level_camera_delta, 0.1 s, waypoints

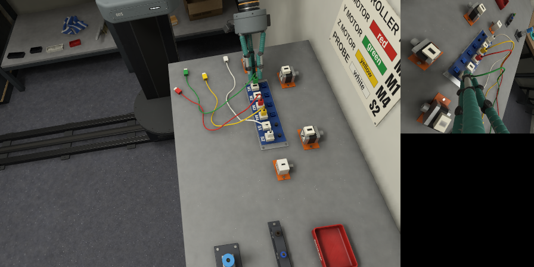R 106 716 626, 7 79 -61, 9 -61 -78, 19. Camera 774, -9 86 50, 99 11 0

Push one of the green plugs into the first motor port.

R500508500500500500488
